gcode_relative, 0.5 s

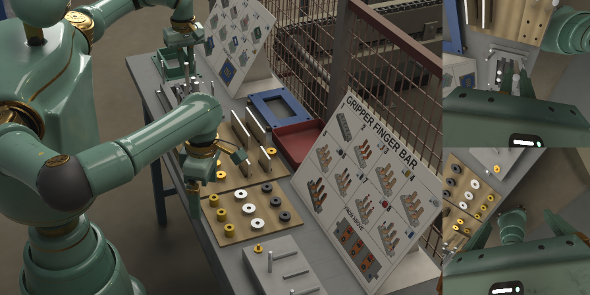R 472 -246 220, -1 0 -100, -17 -99 1, 110. L 354 328 203, 1 -1 -100, -91 -41 0, 15. Base. Camera 607 -1144 1041, -8 79 -61, 100 9 -2

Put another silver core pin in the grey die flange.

T2 G91 G1 X-28.2 Y81.3 Z-48.2 A0.0 B0.0 C0.0 S0.0
